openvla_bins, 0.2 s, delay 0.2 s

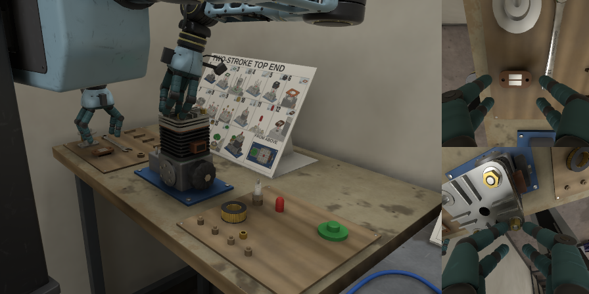R -104 -81 857, -29 93 22, 34 31 -89, 19, tips 19 -17 131, 19 18 131, -19 18 131, -19 -17 131. L -340 -36 1122, 0 94 34, 76 -22 61, 64, tips 18 40 131, 19 -40 131, -19 -40 131, -19 40 131. Base. Camera 412, 0 -94 -34

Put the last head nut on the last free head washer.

133 122 120 129 127 128 50 128 128 128 128 129 128 128 128 128 128 128 128 128 128 128 128 128 128 146 128 128 128 128 128 128 128 128 128 128 128 128 128 128 128
